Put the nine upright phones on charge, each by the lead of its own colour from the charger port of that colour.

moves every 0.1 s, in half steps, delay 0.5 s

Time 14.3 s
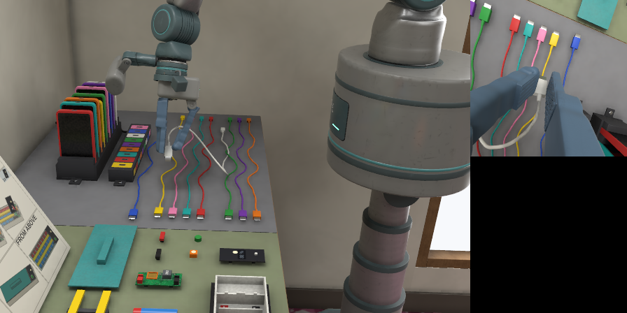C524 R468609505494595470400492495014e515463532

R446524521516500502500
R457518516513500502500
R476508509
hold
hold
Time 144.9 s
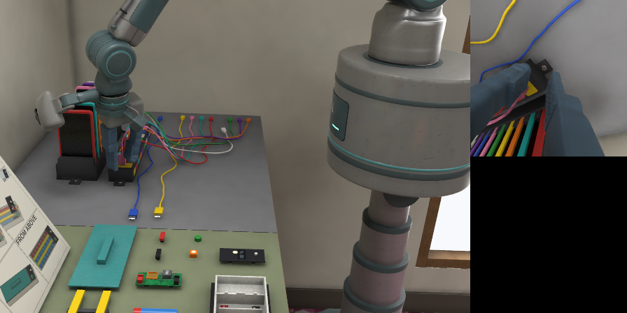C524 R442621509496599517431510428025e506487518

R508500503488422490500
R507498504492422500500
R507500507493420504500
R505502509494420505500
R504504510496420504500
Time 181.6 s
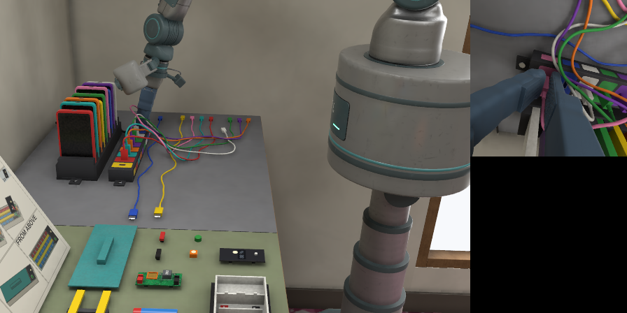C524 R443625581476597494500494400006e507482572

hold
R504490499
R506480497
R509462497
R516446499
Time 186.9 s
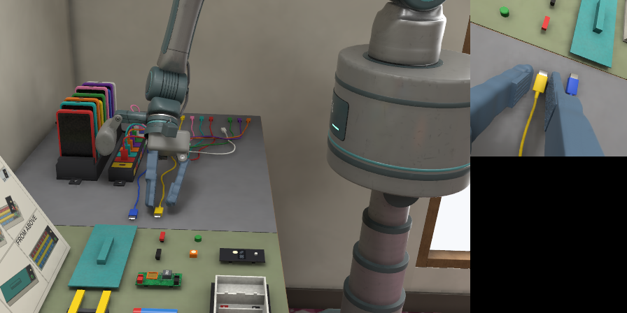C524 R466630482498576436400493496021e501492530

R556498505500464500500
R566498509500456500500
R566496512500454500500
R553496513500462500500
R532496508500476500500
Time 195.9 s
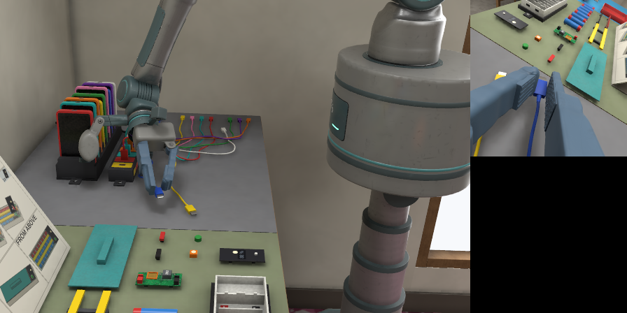C524 R467619484524555420405494468014e498500540

R487478559570514514500
R483484546565512513500
R480486543560510512500
R476488544558510512500
R464492547552510512500
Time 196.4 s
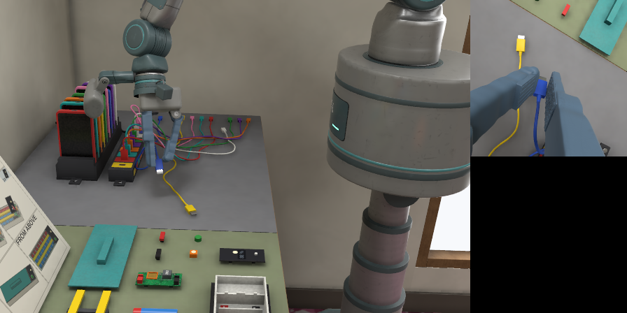C524 R465614498509592462403500476014e508475533

R449502548541506511500
R438512545531504507500
R434520537524504505500
R438524528521504505500
R450520520518504505500
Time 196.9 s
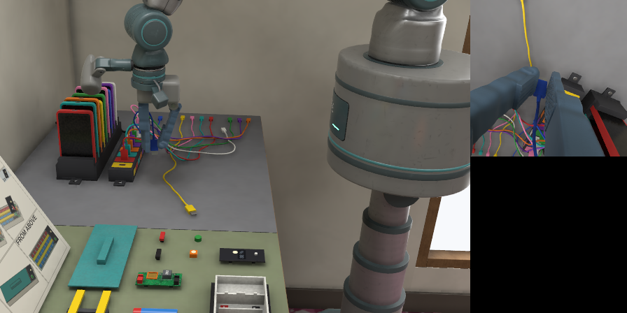C524 R460610510497599513401499486014e515468520

R466512513514502503500
R483504508
hold
R503498503500500503500
hold
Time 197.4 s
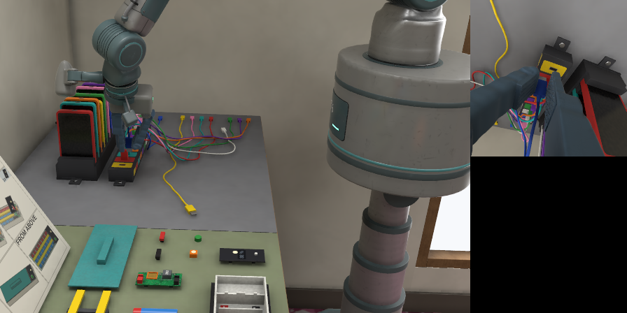C524 R444615519494592538401497490014e508484515

hold
hold
hold
R503514503499500499500
R501530501
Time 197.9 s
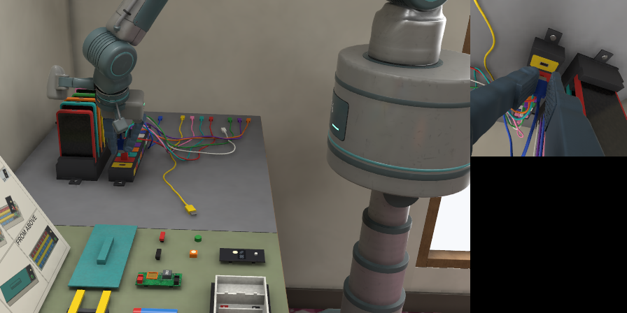C524 R441616520492591541401495490014e507486515

R501534501
R501524501
R503514503
R503512503
R503510503497498500500
R503510503494498500500
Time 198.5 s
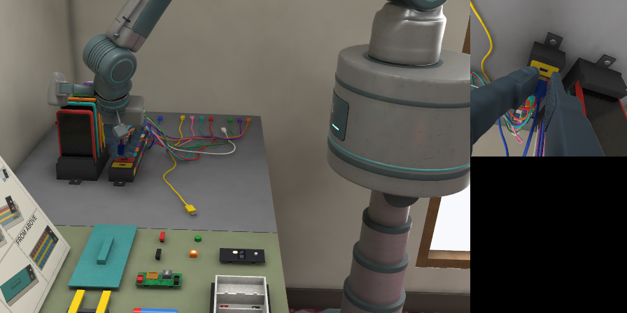C524 R441620520493591540401497490014e506489515

R503510503492500500500
R501512504492502500500
R503512503
R503508503
hold
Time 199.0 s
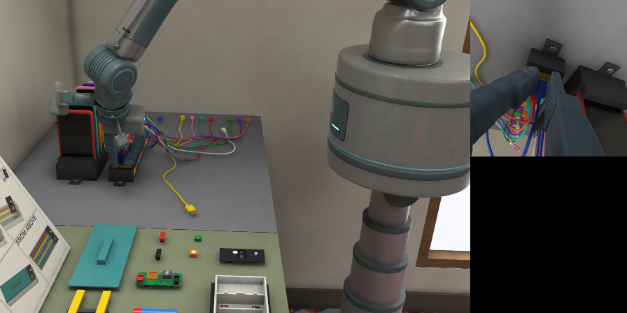C524 R441624520493591540401496490014e505493514

hold
hold
R503508503499498501511
hold
hold
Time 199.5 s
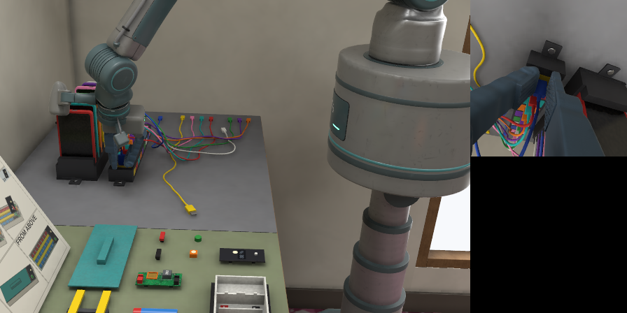C524 R441625520493593536401496491014e504493516

hold
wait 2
R502504496
R501498483
R500492465497490497500
R503482451495472491500
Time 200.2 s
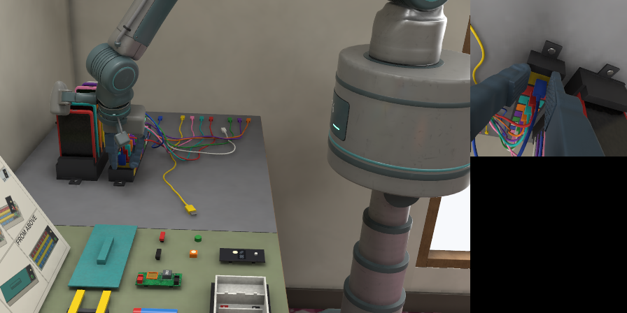C524 R441625520492593536401496490025e504492516

R506476459489452485500
R507482475485438481500
R506490489482430478500
R504492493481426477500
R506492495481424477500
R507492496481426477500
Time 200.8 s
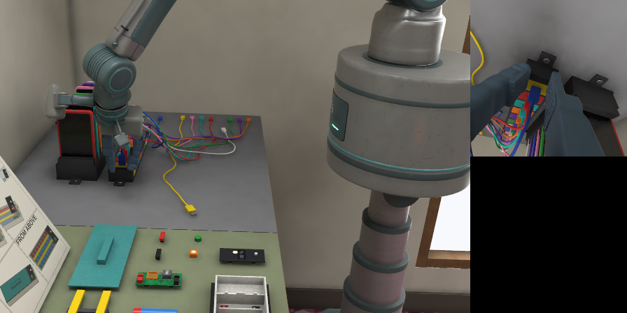C524 R441623512492594532403500477025e506490513

R510492496481426477500
R510494499481426477500
R509496497482424478500
R508498500482424478500
R508498503486424485500
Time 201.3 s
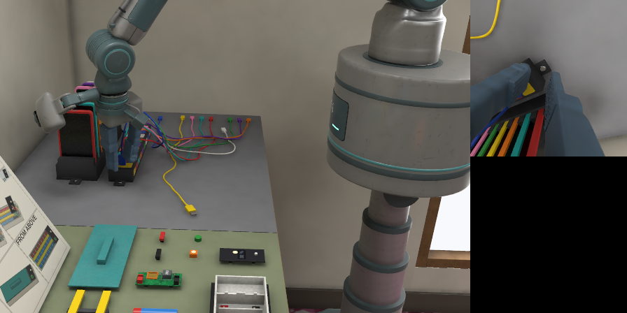C524 R442621509497599514437509423025e505487519

R508500506490422495500
R507500507493420501500
R507500507494420505500
R505502509494422505500
R505504509494422505500
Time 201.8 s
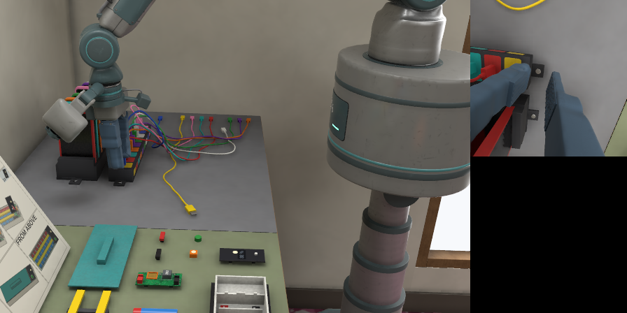C524 R444621508510599502492503400025e503490523

R504506510496420504500
R505504511496420504500
R504504510494422505500
R504502510494424505500
R505504514496434504500
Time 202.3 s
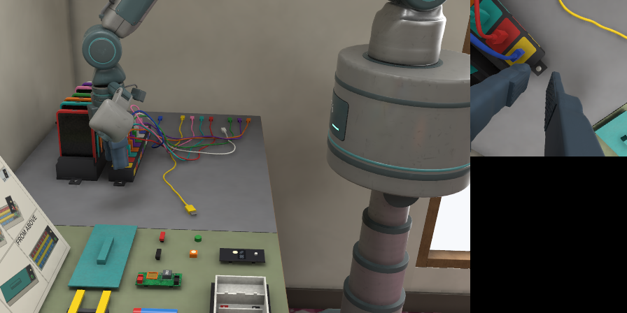C524 R445621510508600503559497419025e504488524

R505504520497450503500
R506506530497468503500
R503504541
R503502544
R497498535
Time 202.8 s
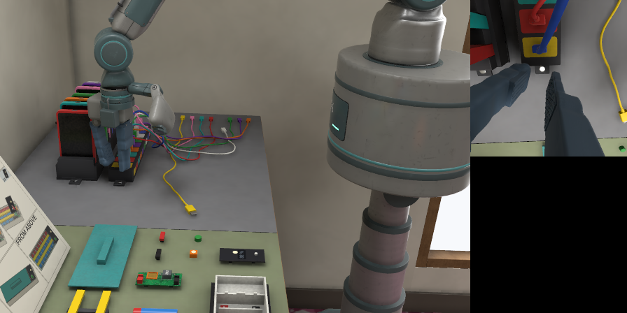C524 R446623512502600501597498477025e504486525

R498498521
R498498510
hold
hold
hold
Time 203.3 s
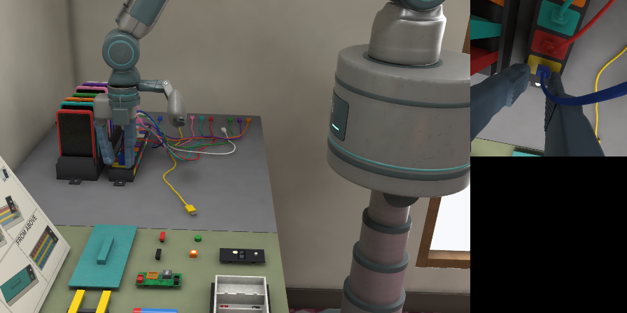C524 R446625521500600500600500502025e503485531

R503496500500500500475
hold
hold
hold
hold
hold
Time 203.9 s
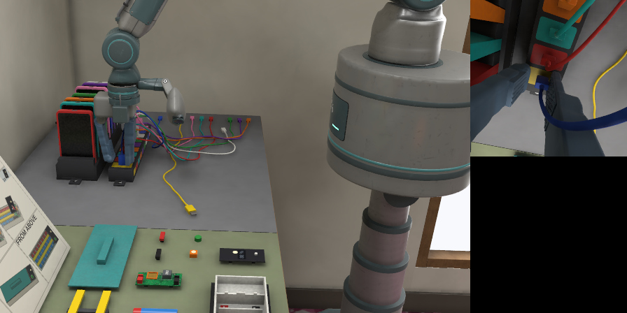C524 R445625523500600500600500502025e503485532

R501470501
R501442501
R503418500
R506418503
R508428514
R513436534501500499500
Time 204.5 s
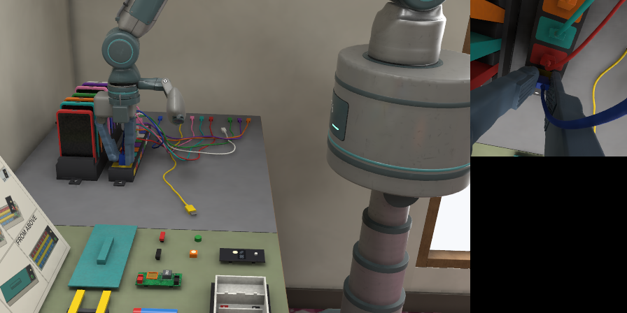C524 R445625523500600500600500502015e503485532

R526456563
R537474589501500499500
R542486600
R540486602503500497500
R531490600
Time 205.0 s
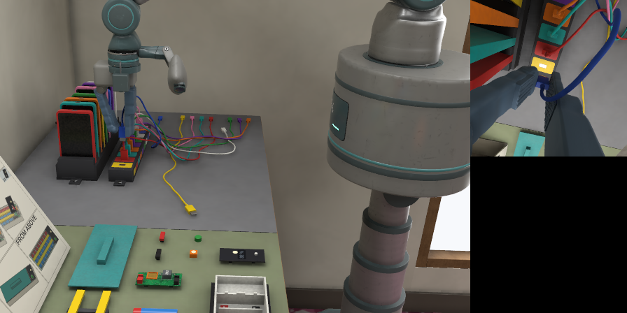C524 R446605525500600500600500502015e510470534

R517492597503500497500
R497498588
R480502579
R467506570
R460508562
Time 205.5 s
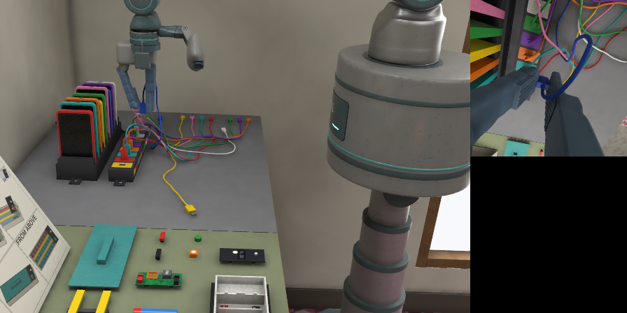C524 R454601547501600501600499502015e514463545

R463506551
R470504541
R484500524
hold
hold
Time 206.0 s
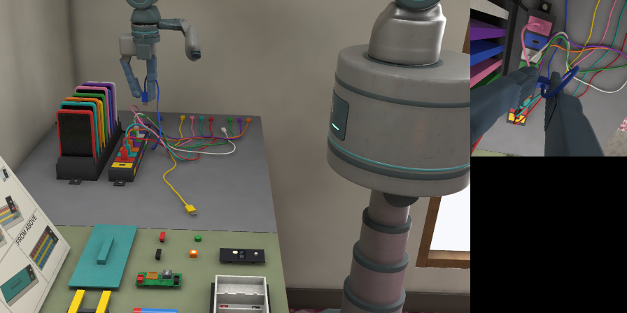C524 R449602570502600501600498502015e512468559

hold
hold
hold
R502498496
hold
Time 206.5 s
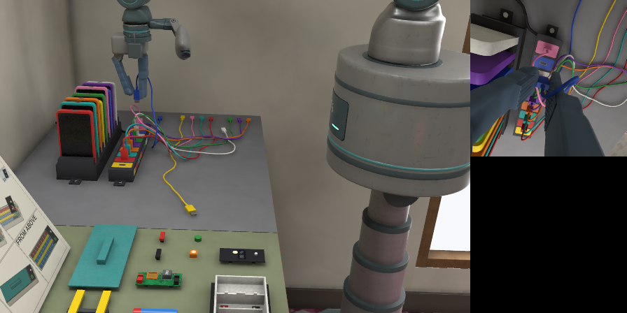C524 R444603576502600501600498502015e510472562

R502496496
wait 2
R510514499506498500500
R514532498508498500500
R510542496
R499538499503500500500
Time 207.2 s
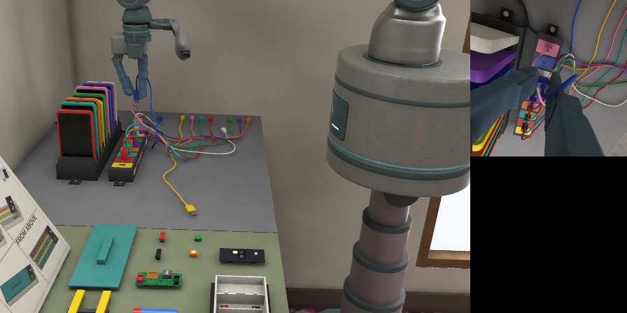C524 R444603575502600502600498502015e510472562

R489534500
R484530498
R492532497
R500534497
R507534499
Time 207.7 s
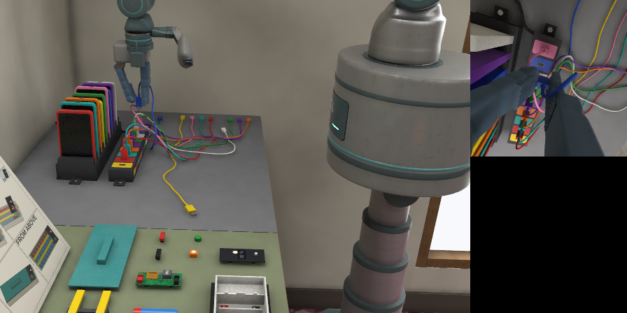C524 R446610575502600505600498503015e508476561

R510526499
R510514499
R504504499
hold
hold
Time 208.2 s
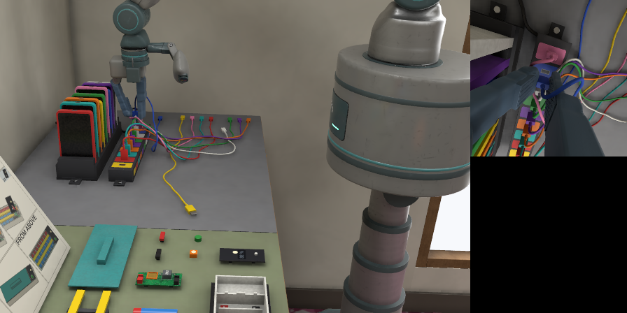C524 R443618575502600506600498503015e505482561

hold
R503502500
R501506501
R501512501
R503514500
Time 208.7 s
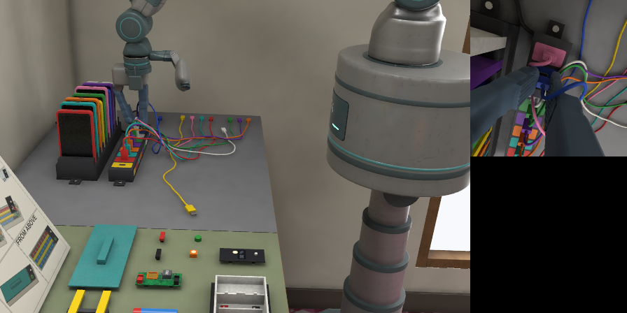C524 R444622575502600506600498503015e504484562

hold
hold
hold
R503514500
R503522500
R503528500
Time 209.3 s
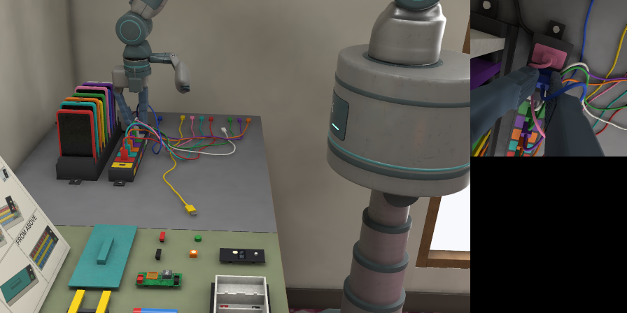C524 R444624575502600506600498503015e503486562

R504528499
R504528499
hold
R504516499
R504508499
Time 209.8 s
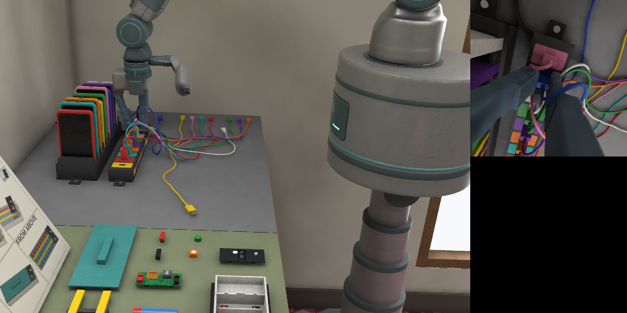C524 R444625575501600505600498503015e503487562

R504504499
hold
hold
R504502499500498500510
R504498499500498500505
hold
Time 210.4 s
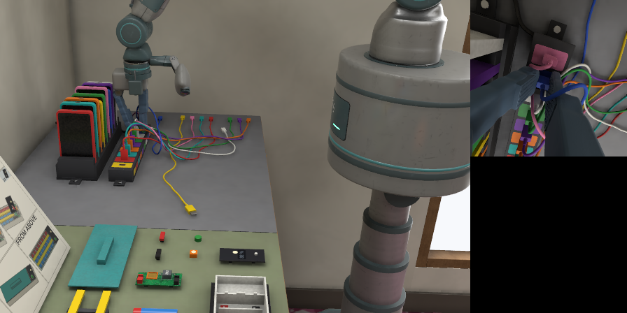C524 R444625575501600505600499503014e503487562

hold
R501498499
R501496499
hold
R501496499
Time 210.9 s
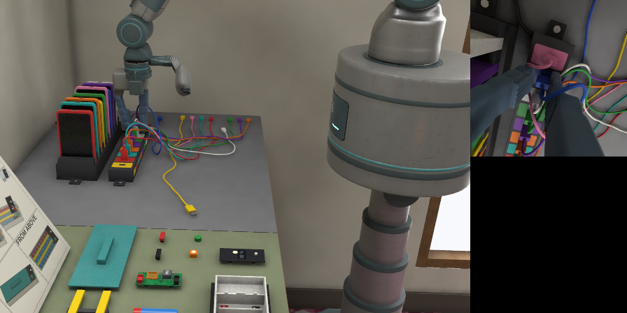C524 R444625575501600505600499503024e503487562

hold
hold
R503498497500500500481
hold
hold
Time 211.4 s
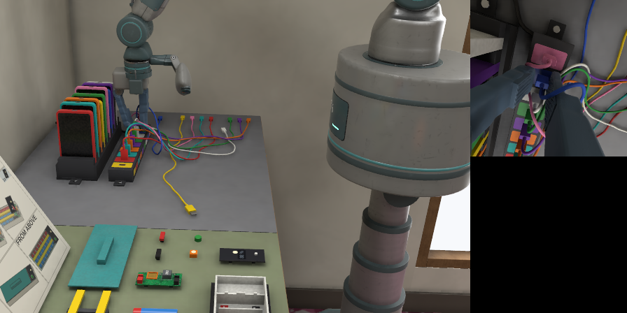C524 R444625575501600505600498503019e503486562

R503498500
hold
hold
R501498499
hold
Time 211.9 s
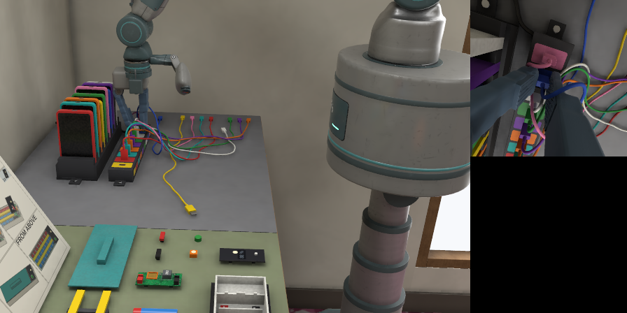C524 R444624575502600505600498503015e503486562

hold
R501512499
R501524499
R501526499
R503524500
R503514500
R504506499
R504502499
hold
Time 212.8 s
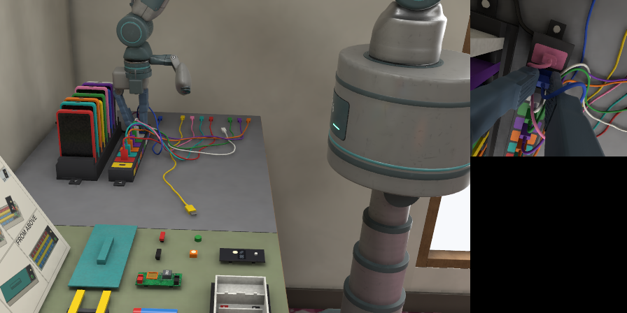C524 R444624575501600505600499503014e503487562

hold
R504502499500500500510
R504502499500500500507
hold
hold
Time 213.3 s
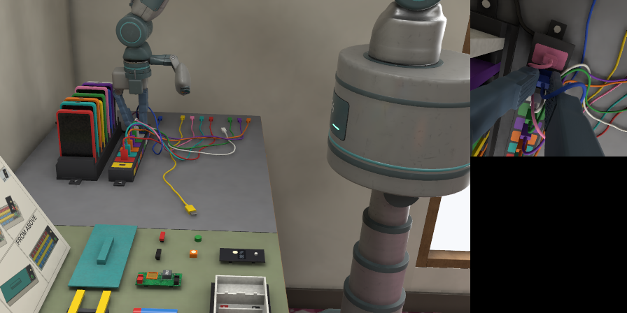C524 R444624575501600505600498503014e503487562

R501492499
R501478499
R501454499
R503432497
R506424489501512499500
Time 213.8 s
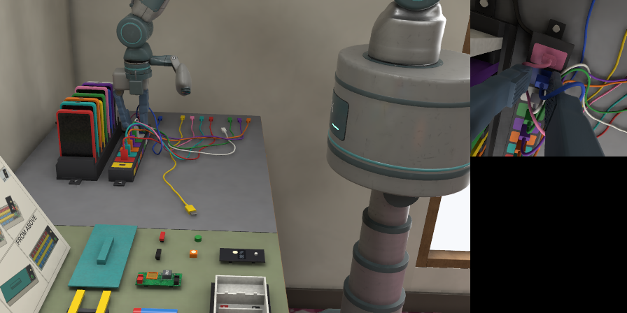C524 R444625575501600505600498503021e503487562

R514436476504530496500
R520456460507552493500
R524476450510570490500
R527488444512580489500
R530492442512582489500
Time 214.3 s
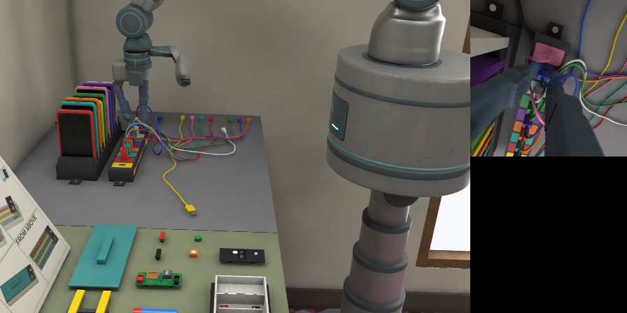C524 R444615575501600505600499503022e507478561

R529492440510582490500
R530492439512582492500
R530494439512582492500
R529496437510582490500
R530498436507580488500
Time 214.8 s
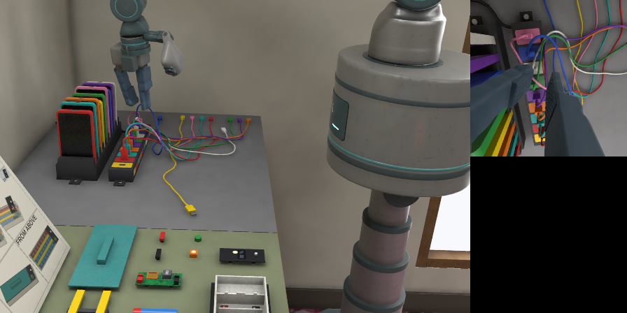C524 R450607564513599510586494450022e507474552

R532498429503578483500
R538498415495574474500
R546502400481568463500
R550506387470564457500
R551508384466562455500
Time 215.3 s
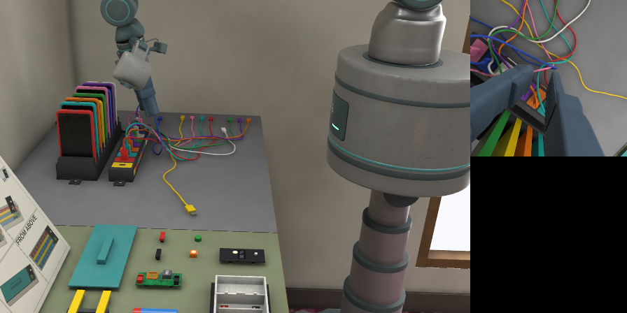C524 R457606550525596506537496407022e507475546

R549508383463562455500
R548508384463564455500
R542512392466560458500
R536520404471552464500
R531534416477540472500
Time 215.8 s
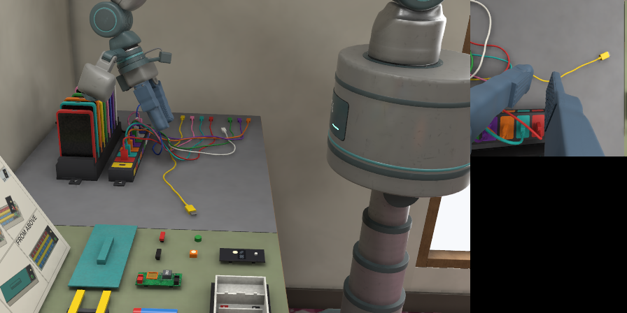C524 R467607527547586477472490404022e503483544

R531548427482528481500
R526552440488520487500
R521546455492514491500
R512530472496510496500
hold
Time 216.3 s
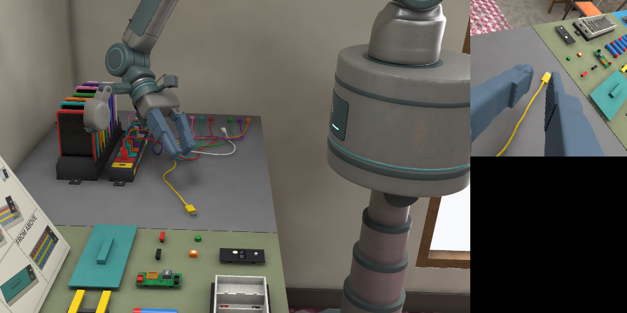C524 R478610499550554432425488436022e499496544

hold
R503498503
hold
hold
hold
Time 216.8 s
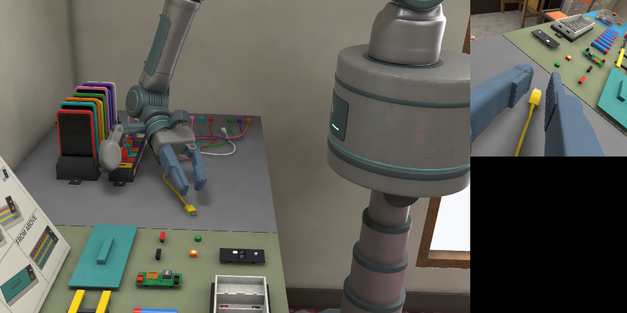C524 R483622485543541419413492451022e496509540

R501498501
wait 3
R501512499500504500500
R500526497500508500500
R500528497499508499500
R501518499
R503514500
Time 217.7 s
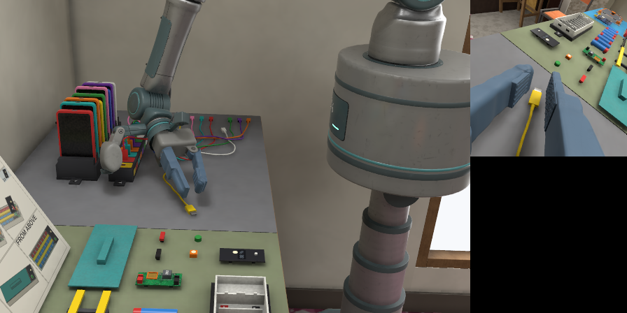C524 R483622485542541419413492451022e496510540

R503512500
R500512500
R500512500
hold
hold
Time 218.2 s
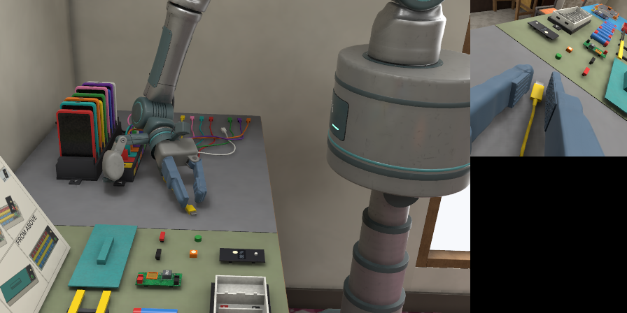C524 R483628484539540417411492455022e496514541

R503502500501500501490
R503502500501500501490
R503502500501500501490
R503502500500500500493
R503502500500500500493
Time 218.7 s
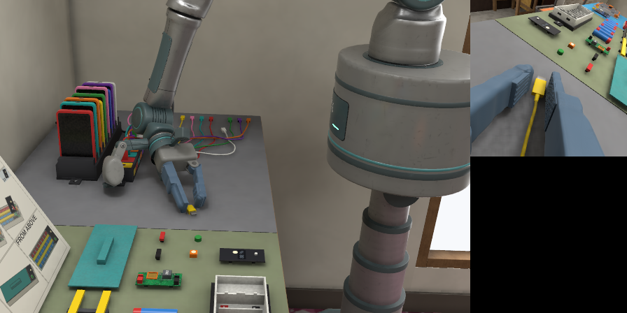C524 R483630484539540417411493455021e496518541

R503502500501500501493
hold
hold
R503474500
R500448503503502500500
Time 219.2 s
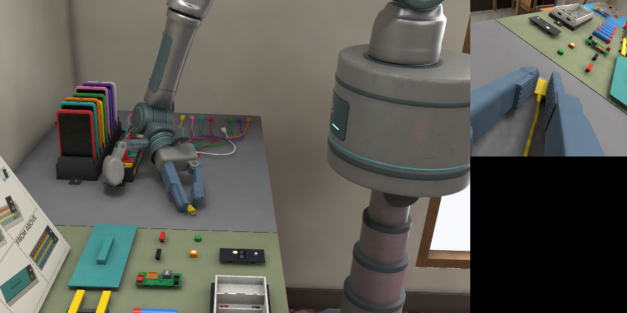C524 R483630484539540417411492455014e496518541

R494436511511504503500
R488446522524504505500
R476460533545508510500
R469472543563514515500
R466474551573516519500
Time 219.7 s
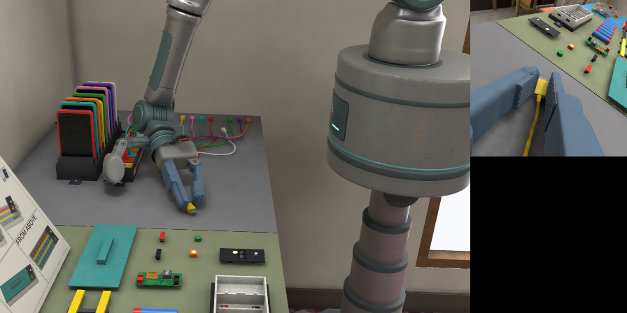C524 R483626484538541417411492456014e496512541

R466476557577516521500
R461476558577516518500
R461476555574516518500
R462480550569516518500
R466484543563514518500
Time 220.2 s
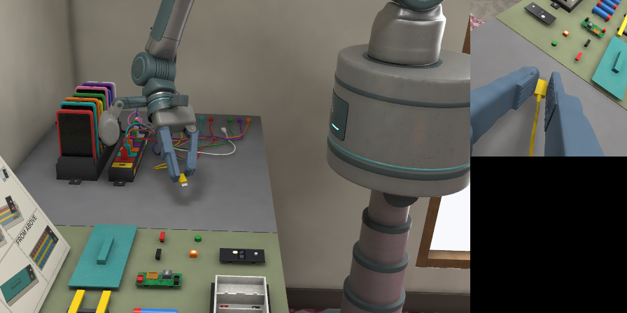C524 R477617491527570433408499462014e501490539

R466486540559512516500
R459488541555512515500
R449492542551512513500
R438502542539508510500
R435512539529506508500
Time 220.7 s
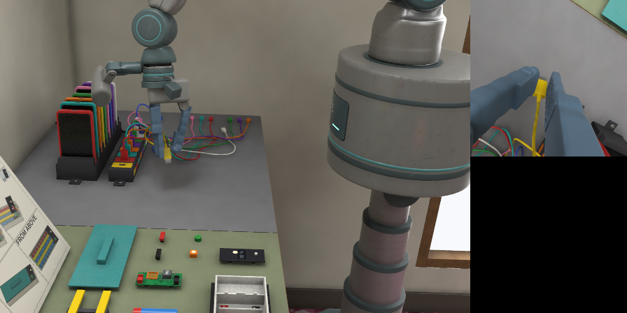C524 R468612505507599485403503477014e512468528

R434520535524506508500
R437522529522506506500
R447520522518504505500
R463516516513502505500
R481508509
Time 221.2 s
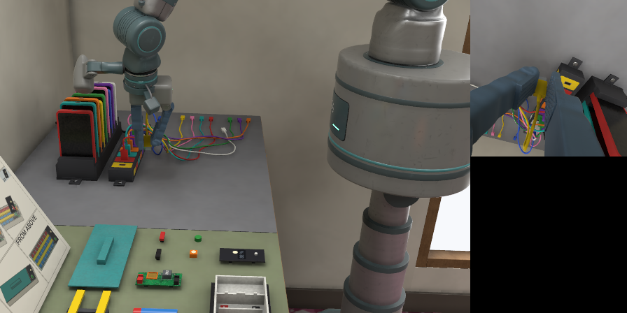C524 R453611515496596527401500487014e512474517

R496500504
R503496503501500501500
hold
hold
hold
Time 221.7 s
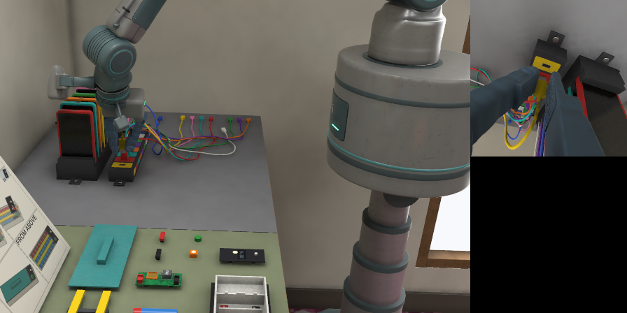C524 R441616520494592540401497490014e507487515

R501516501
R501532501500498500500
R501534501
R501522501
R503514503
